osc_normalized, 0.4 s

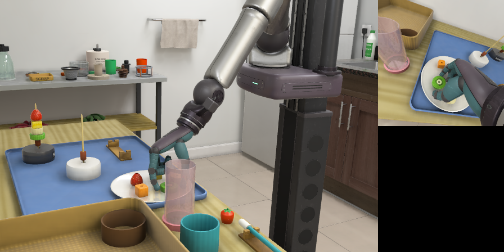R 543 425 23, 3 34 -94, 100 -9 0, 30, tips 15 15 125, 15 76 126, 7 44 74, -10 40 66, -21 39 60. Camera 819 1317 420, -33 -91 -27, -94 33 3

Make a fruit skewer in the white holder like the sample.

[0.000, 0.000, 0.000, 0.000, 0.000, 0.000, 0.81, 0.004, 0.024, 0.001, 0.001, -0.055, 0.001, 0.000, 0.000, 0.000, 0.000, 0.000, 0.000, 0.000, 0.000, 0.000]
